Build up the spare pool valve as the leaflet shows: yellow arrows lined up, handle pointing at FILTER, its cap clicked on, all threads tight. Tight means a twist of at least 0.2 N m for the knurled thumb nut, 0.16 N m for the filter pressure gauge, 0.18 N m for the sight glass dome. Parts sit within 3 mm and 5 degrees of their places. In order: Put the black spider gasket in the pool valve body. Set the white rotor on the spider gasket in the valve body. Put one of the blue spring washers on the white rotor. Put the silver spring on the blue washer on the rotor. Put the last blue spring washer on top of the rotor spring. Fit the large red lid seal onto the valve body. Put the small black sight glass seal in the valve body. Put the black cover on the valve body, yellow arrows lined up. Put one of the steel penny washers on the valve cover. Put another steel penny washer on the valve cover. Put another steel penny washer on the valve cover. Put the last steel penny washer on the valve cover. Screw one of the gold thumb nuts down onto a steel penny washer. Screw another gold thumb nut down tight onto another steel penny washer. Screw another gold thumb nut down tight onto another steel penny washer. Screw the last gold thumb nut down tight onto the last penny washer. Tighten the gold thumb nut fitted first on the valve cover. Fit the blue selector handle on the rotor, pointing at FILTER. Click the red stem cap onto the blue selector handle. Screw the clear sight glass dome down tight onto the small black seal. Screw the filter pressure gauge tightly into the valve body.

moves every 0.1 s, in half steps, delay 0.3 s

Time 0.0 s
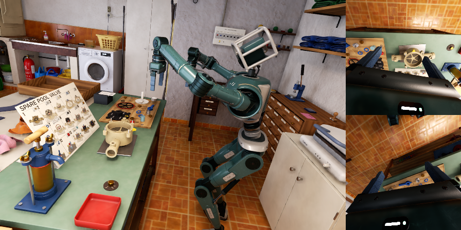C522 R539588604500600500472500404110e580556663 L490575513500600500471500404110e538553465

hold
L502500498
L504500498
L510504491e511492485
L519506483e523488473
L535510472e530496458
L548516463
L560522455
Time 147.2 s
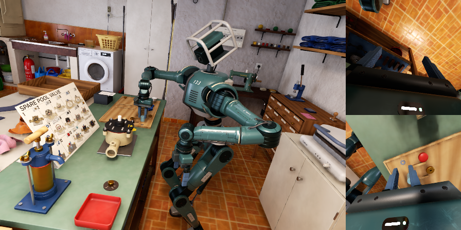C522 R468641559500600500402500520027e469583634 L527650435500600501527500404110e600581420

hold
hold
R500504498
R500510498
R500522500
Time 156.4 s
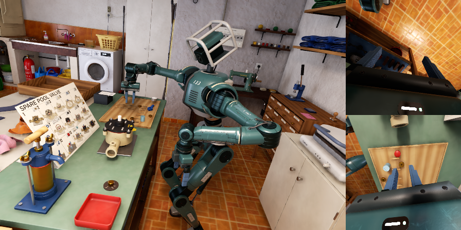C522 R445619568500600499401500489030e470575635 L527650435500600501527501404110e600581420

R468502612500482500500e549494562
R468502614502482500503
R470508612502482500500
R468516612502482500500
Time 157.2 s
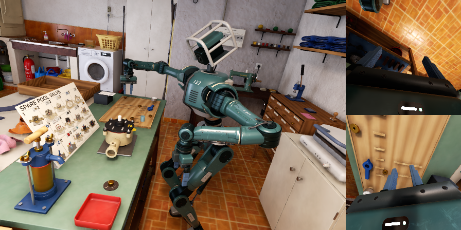C522 R432622618500600499408500462033e492577663 L527650435500600501527501404110e600581420

R468538612502482500500
R468536614500482502503
R468538614500482502500
R470538612502482502500
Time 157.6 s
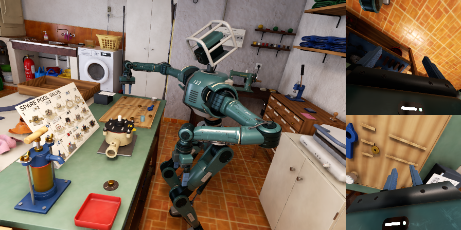C522 R426629639500600499412500452033e496578666 L527650435500600501527501404110e600581420

R469536604502482500500
R473534596502484500500
R478530571502488502500e473504479
R484524545502492502500
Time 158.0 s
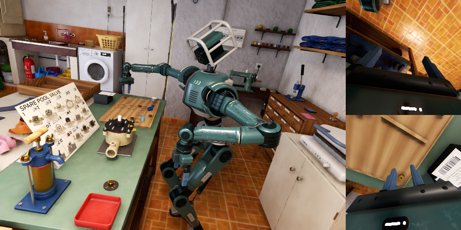C522 R420637663500600499420500441036e496580666 L527650436500600501527501404110e600581420

R491514522
R496508506
hold
hold
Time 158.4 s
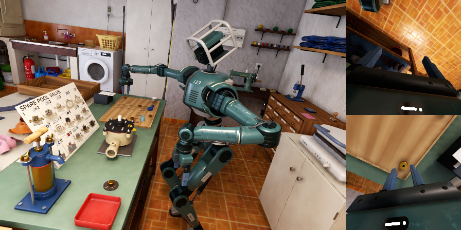C522 R417642677500600500424500435036e491581662 L527650436500600501527501404110e600581420

hold
hold
R500506500
R500512498
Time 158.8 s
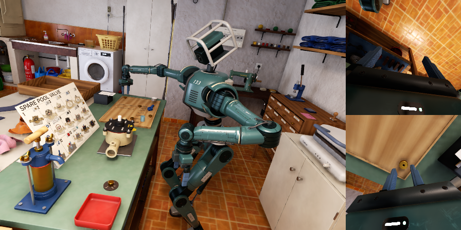C522 R417643677500600500424500435036e490582662 L527650435500600501527500404110e600581420

R500522498
R500530496
R502532498
R502530498
R500520500
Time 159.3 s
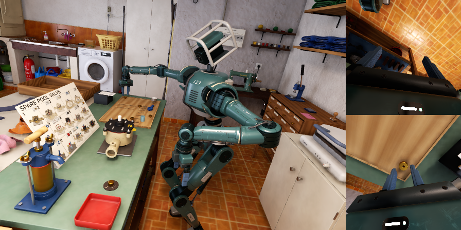C522 R417646677500600500424500435036e490583661 L527650435500600501527500404110e600581420

R500512500
hold
hold
R500500500500500500477
